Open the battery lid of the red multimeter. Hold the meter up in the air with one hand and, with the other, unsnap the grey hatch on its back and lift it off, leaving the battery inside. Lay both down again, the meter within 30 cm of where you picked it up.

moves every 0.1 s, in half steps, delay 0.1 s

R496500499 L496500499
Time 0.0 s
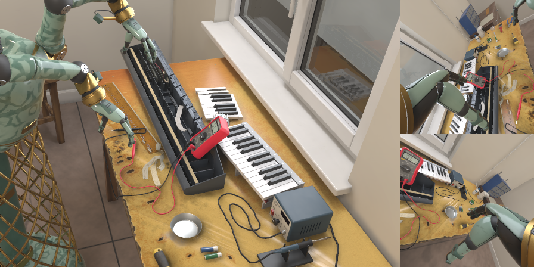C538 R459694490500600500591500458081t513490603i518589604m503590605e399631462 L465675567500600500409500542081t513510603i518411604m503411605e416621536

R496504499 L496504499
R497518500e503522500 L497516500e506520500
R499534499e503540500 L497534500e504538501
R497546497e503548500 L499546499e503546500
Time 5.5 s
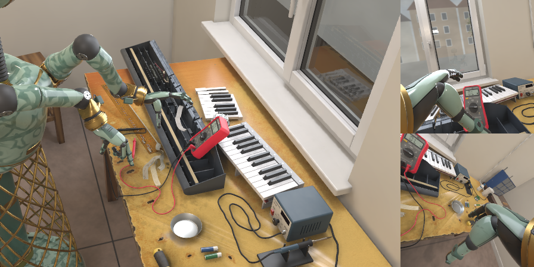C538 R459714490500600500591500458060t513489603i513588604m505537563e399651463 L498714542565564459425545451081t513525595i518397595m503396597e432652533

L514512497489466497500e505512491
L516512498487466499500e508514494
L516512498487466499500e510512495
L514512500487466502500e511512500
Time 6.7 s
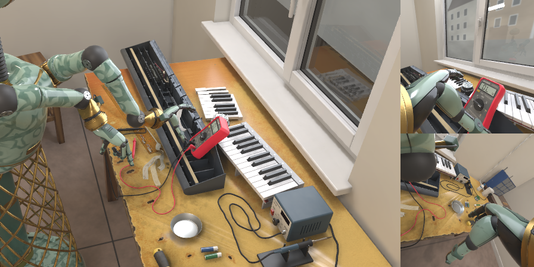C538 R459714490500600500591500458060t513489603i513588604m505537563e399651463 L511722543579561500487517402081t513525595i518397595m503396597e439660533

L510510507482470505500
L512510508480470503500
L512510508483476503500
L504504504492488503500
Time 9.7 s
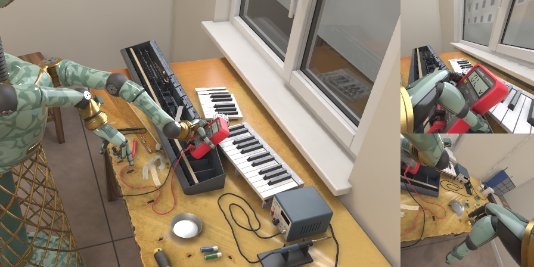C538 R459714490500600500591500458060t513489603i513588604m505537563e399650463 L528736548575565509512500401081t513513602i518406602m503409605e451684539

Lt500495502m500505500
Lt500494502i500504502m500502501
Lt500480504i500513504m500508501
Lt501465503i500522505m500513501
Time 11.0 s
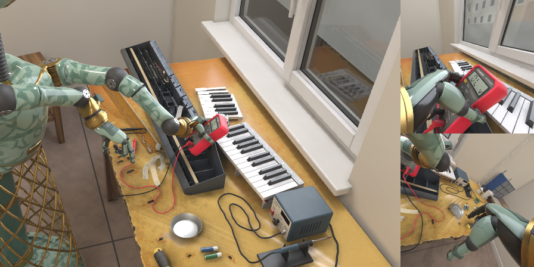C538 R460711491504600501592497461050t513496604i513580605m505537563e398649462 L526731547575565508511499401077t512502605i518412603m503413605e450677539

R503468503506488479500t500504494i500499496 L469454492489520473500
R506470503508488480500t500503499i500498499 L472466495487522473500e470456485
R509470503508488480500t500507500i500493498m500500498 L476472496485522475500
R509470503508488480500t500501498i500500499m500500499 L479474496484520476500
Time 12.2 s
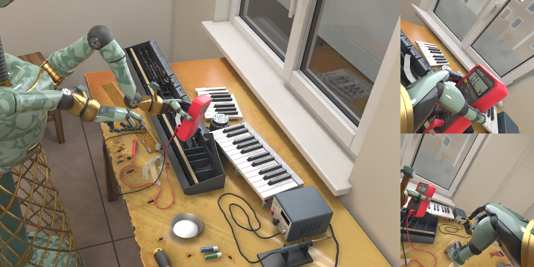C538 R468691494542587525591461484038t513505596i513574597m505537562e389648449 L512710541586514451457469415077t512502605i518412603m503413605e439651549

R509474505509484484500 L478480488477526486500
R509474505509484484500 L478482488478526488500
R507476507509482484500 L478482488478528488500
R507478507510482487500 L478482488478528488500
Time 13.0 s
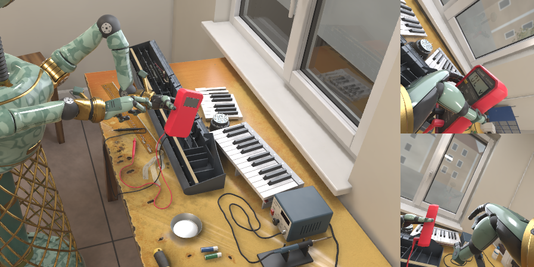C538 R474679498549572550582442503038t513505596i513574597m505537562e391657440 L503700534556475421421455458077t512503605i518412603m503414605e441655575

R507484510507478490500 L478486485483530489500
R506484511505478491500 L480484484481530491500i498521504m501521500
R505486513503478491500 L480484484481532491500
R505490513500478492500 L478486485483532489500
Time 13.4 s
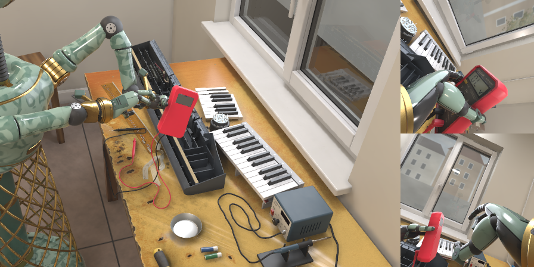C538 R476676501546566559577437512038t513505596i513574597m505537562e393659440 L499697531538462416412457480077t512503605i518412603m503414605e441659580

R506492514500478492500 L478488485486532489500e513524504
R506494514498478493500 L480486484486532489500e516524498
R503496514497478494500 L481486482486532489500e517526497
R502496516496478493500 L480486484487532488500e518526492
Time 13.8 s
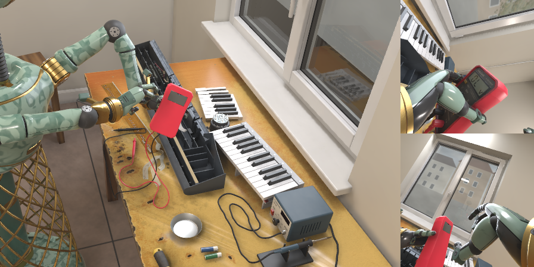C538 R478674505538565566570433525038t513505596i513574597m505537562e397659444 L494694528513449415407463508078t512503605i517411603m503414606e443663582

R502500516493478493500 L478486482487532488500
R500502517491478495500 L480486484487532488500
R499504516490480493500 L480488484487532488500
R499506516490482493500 L480488481488532486500
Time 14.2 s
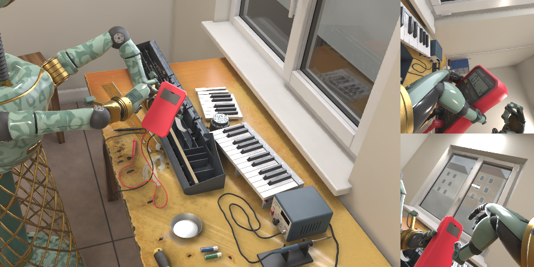C538 R479674508530567568561432540038t513505596i513574597m505537562e402660450 L489691525487440421410474534078t513503605i517411603m503414606e446668581

R498510517487482493500 L477484478487530485500
R496510518487484493500 L474484478488528486500
R495506511493490496500 L483490486494518492500
hold
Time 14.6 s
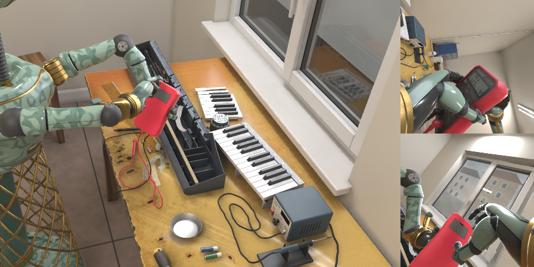C538 R480676513523572565550434555038t513505596i513574597m505537562e407662458 L484688521462435434420488558078t513503605i517411603m503414606e450673576

hold
Lt501465500
L494498500
hold
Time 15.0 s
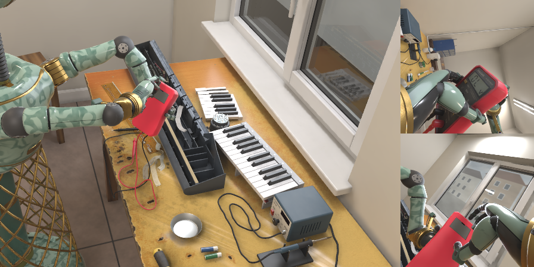C538 R480676513523572565550434556038t513505596i513574597m505537562e407662458 L484688521461435434420489559078t513503605i517411603m503414606e450673576

R492500500 L496498499
R489500497
R489500497
hold
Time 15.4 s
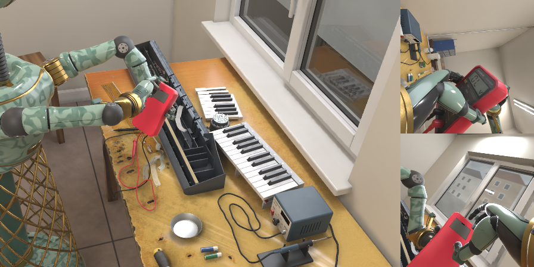C538 R480676513523572565550434556038t513505596i513574597m505537562e406662457 L484688521461435434420489559078t512503605i517411603m503414606e450673576

hold
hold
hold
R494502500
R497508503504502496500
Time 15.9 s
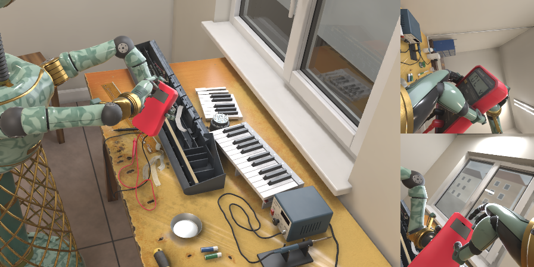C538 R479676513523572565550434556038t513505596i513574597m505537562e406662457 L484688521461435434420489559078t512503605i517411603m503414606e450673576

R500514508508504494500
R503516511510502495500 Lt500466500i499521503m502521499
R503518511508502494500
R503514511
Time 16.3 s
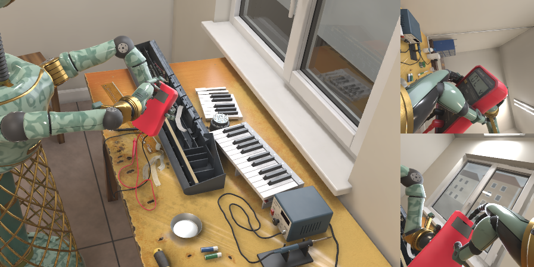C538 R481678515526568568549430552038t513505596i513574597m505537562e407665456 L484688521461435434420489559078t512503605i517412604m503414606e450673576

R500510511
R499510510501500499500
R499508507
R497504503
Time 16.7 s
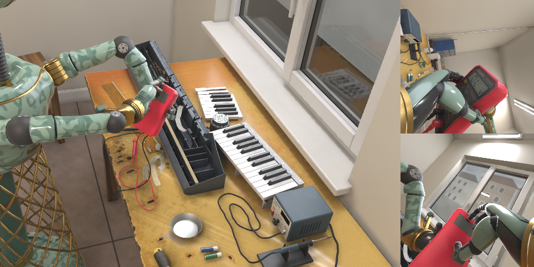C538 R483681517528566570548428550038t513505596i513574597m505537562e409668457 L484688521461435434420489559077t511503605i517413603m503414606e450673576

R496502502
hold
hold
hold
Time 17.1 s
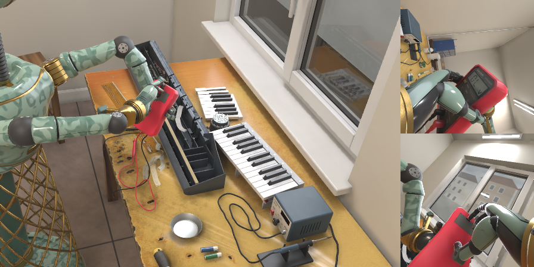C538 R483682518528566570548427550038t513505596i513574597m505537562e410669458 L484688521461435434420489559077t511503605i517413603m503414606e450673576

R491502497
R490504496i499500500 Lt503466500i499519503
R489506495i499499500
R489508495
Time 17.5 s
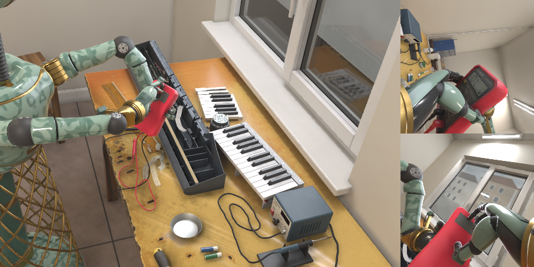C538 R483682517528566570548427550038t513505596i512574597m505537562e409669456 L484688521461435434420489559077t512503605i517413603m503414606e450673576

R490506496
R490504496i500499500
R491502495
R490502493i501497500
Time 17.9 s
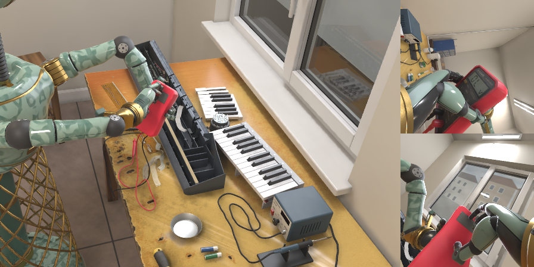C538 R482683517528566570548427550039t513505596i512576597m505537562e409669455 L484688521461435434420489559077t512503605i517413603m503414606e450673576

R490502493
R490502493i501495500
Lm502522500
Ri501494500
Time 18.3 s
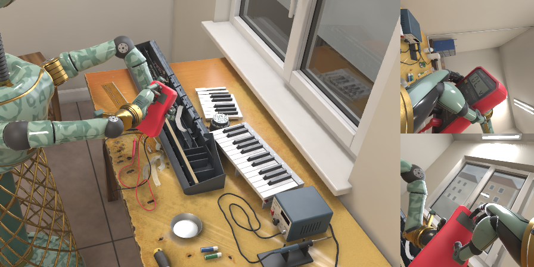C538 R481683516528566570548427550040t513505596i513577597m505537562e408669454 L484688521461436434420489559077t511503605i517413603m502414606e450673576

Ri500493500
hold
Ri500492500
R491502497
Ri500492499
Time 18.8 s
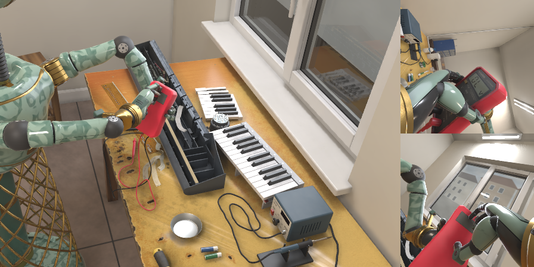C538 R481683516528566570548427550039t513505596i513576597m505537562e408668454 L484688521461436434420488559077t511502605i517413603m502414606e450673576

R493502496i500496499
Ri500503500
Ri500505501
R494500500
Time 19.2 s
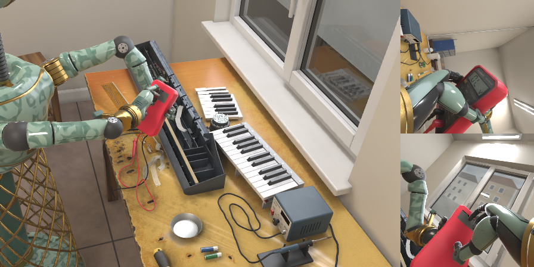C538 R481684515528566570548427550037t513505596i513571596m505537562e408669453 L484688521461435434420489559077t512503605i517413603m503414606e450673576

Ri500502500
R493498499
R491492495499500501500
R491488492t500497504i500504504
R493490493
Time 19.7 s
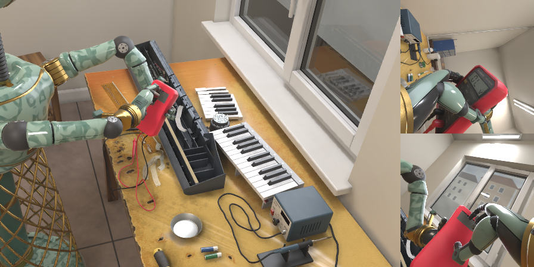C538 R481683515527567569548428550038t513504596i513574597m505537562e407667453 L484688521461435434420489559077t512503605i517413603m503414606e450673576

R494492497501500499500
R494494500503500497500t500499501i500500501
R494494500
R496494499503500497500
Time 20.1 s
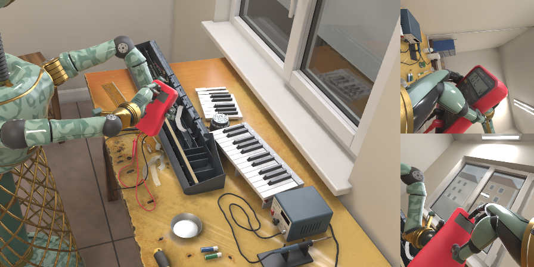C538 R481681514528566570547427549043t513502600i513578601m505537562e407667453 L484688521461435434420489559077t512503605i517413603m503414606e450673576

R496496499
hold
hold
R497504506
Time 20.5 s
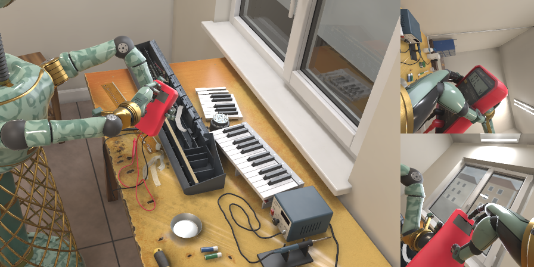C538 R481680514529565570547426549043t513501600i513578601m505537562e407667453 L484688521461435434420489559077t512503605i517413603m503414606e450673576

R502508513
R502510513
R500510511
R497508503
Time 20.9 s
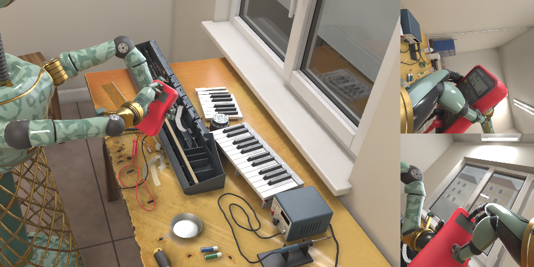C538 R482682517529565571547426549043t513501600i513578601m505537562e409669455 L484688521461435434420489559077t512503605i517413603m503414606e450673576

R493508499
R491508497
R491506497
R490506496i500497500
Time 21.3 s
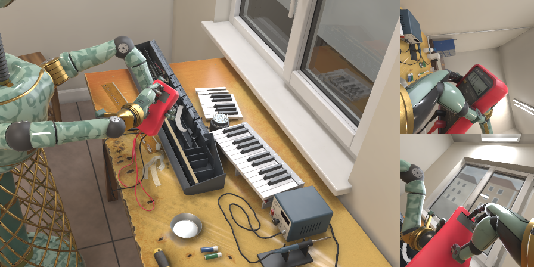C538 R482683517529565571547426549044t513501600i513579601m505537562e409670455 L484688521461435434420489559077t512503605i516412603m503414607e450673576

R490504496 Lt501467500i499518503
R491502495
R491500495
Ri500497501
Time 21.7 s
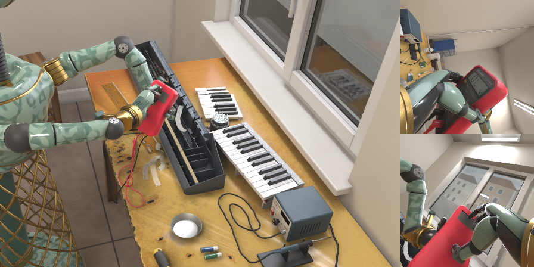C538 R482684516529565571547426549044t513501600i513579600m505537562e409670453 L484688521461435434420489559077t512503605i516412603m503414606e450673576

Ri500496501
R493502499
hold
Ri500495500
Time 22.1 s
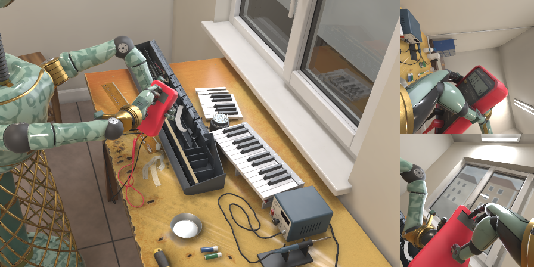C538 R481684516529565571547426549044t513501600i513580601m505537562e408670453 L484688521461435434420489559077t511503605i516413603m503414606e450673576

hold
Ri500494500
hold
hold
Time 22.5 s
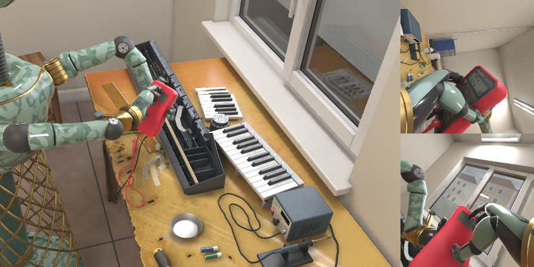C538 R481684516529565571547426549044t513501600i513579601m505537562e408670453 L484688521461435434420489559077t511503605i516413603m503414606e450673576

Ri500494500
hold
R494500497
R493502496
R491502495i501494500
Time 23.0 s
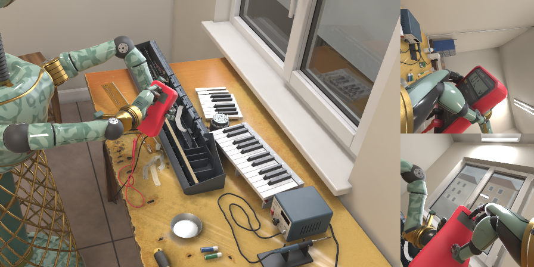C538 R481684516529565571547426549044t513501600i513578601m505537562e408670453 L484688521461435434420488559077t511503605i516413603m502414606e450673576

hold
Ri500493500
hold
hold
R491502497i500492500
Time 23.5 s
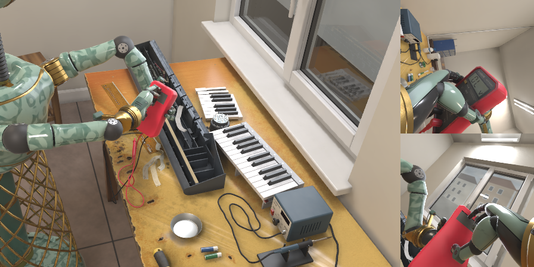C538 R481684515529565571546426549044t513501600i513579601m505537562e408670452 L484688521461436434420488559077t511502605i516413603m502414606e450673576

R491502495
hold
Ri500492501
hold
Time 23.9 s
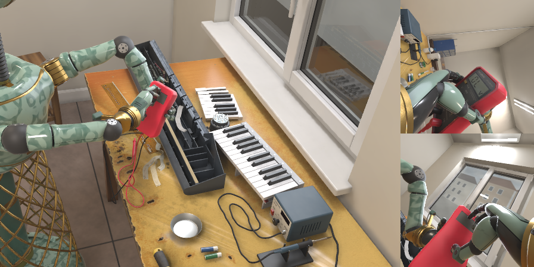C538 R481684515529565571546426549044t513501600i513579601m505537562e408669452 L484688521461436434420488559077t510502605i516413603m502414606e450673576

hold
R493502499
R491500497i500491500
R493500496
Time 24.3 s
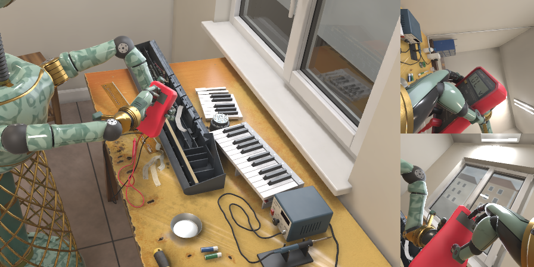C538 R481684515529565571546426549044t513501600i513579601m505537562e408669452 L484688521461436434420488559077t510502605i516413603m502414606e450673576

Ri500491500
Lt505467500i499517503m502523499
hold
hold
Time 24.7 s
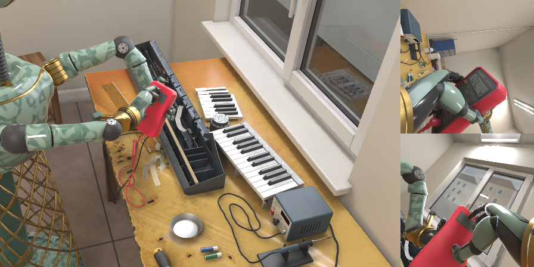C538 R480683514529565571546426549043t513501600i513578601m505537562e408669452 L484688521461436434420488559077t511502605i516413603m502414606e450673576

R494498500i500491500
R496494502
hold
hold
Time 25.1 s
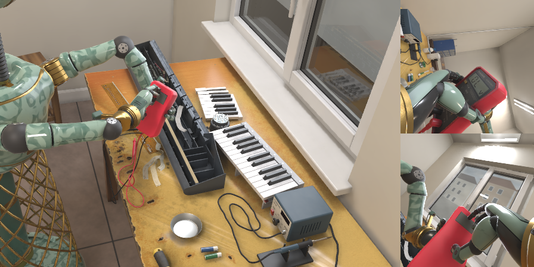C538 R481683515529565571547426549042t513501600i512576601m505537562e408669452 L484688521461436434420489559076t512502605i516413603m501414606e450673576

hold
R496498499i500494499
R496496502
R496496502i500496499
R496494502i500497500
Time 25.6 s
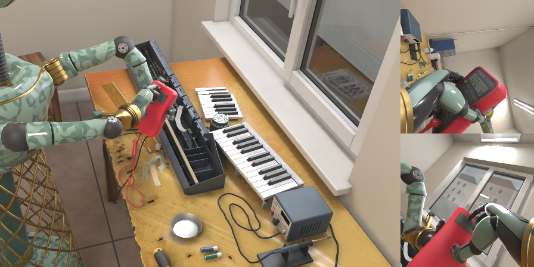C538 R481682515529565571547426549041t513501600i512574601m505537562e408669453 L484688521461436434420489559076t512502605i516413603m501414606e450673576

R497494500i501498500 Lt501467500m503522499
R497494500i501500501
R496494502
R493494499i500504500
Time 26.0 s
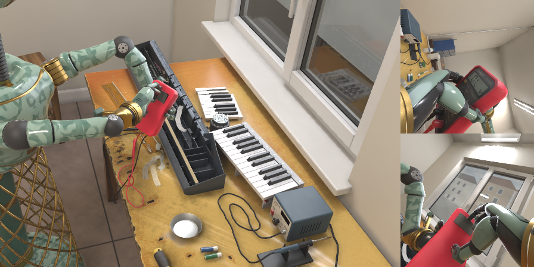C538 R482681515529565570547426549041t513501600i513572600m505537562e408668454 L484688521461435434420489559077t513502605i516412603m503414606e450673576

R491492495i500504500
R490492490
R490494493i500502500
hold
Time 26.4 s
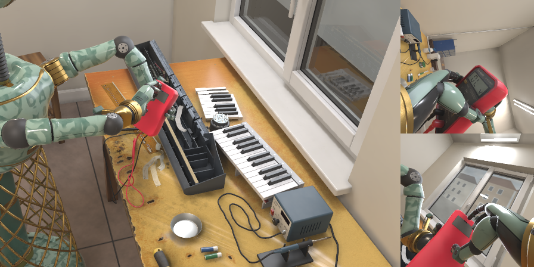C538 R481679515529565570547426549043t513501600i513577601m505537562e407667453 L484688521461435434420489559077t513502605i516412603m503414606e450673576

hold
hold
R496500502501502499500t500505495i500492491 Lt499467500
R497500503t500512491i500488491
